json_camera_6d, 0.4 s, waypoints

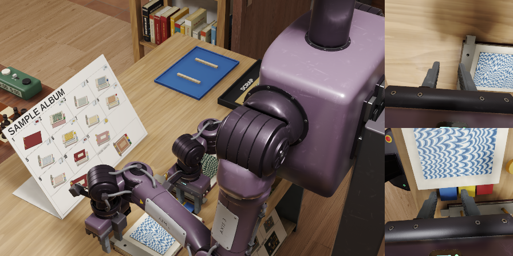R -8 214 1548, 1 76 65, -83 -36 43, 45. L -198 282 1367, 1 76 65, 56 -54 63, 35. Base. Camera 1204, 0 -76 -65
{"right": {"position": [-0.008, 0.214, 1.548], "rotation": [-0.561, 0.544, -0.624, -0.828, -0.360, 0.430], "gripper": 0.045}, "left": {"position": [-0.198, 0.282, 1.367], "rotation": [-0.827, -0.361, 0.430, 0.561, -0.542, 0.626], "gripper": 0.035}, "base": [0.000, 0.000, 0.000]}

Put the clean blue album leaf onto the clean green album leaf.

{"right": {"position": [-0.008, 0.215, 1.547], "rotation": [-0.561, 0.544, -0.624, -0.828, -0.360, 0.430], "gripper": 0.000}, "left": {"position": [-0.198, 0.282, 1.367], "rotation": [-0.827, -0.361, 0.430, 0.561, -0.542, 0.625], "gripper": 0.035}, "base": [0.000, 0.000, 0.000]}
